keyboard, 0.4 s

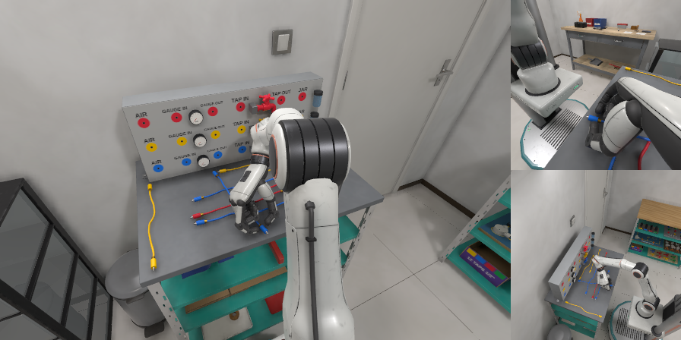R 22 582 447, 33 84 -43, -81 1 -59, 11, tips 24 44 154, 25 90 157, 9 61 105, -14 57 94, -30 56 84. Base. Head -23 38. Camera 586, 0 62 78, 100 0 0

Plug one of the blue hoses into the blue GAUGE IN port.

> f7
